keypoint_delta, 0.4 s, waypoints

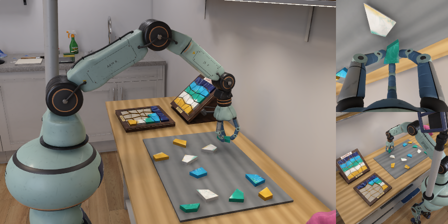R 260 581 1225, 13 99 0, 72 -9 69, 32, tips 0 -23 147, 21 13 146, -20 12 146. Base. Camera 654, 1 36 93, 100 -1 0

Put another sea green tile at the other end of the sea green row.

R418494586519498505470504503t500507498i493496497m507495497 B500500500
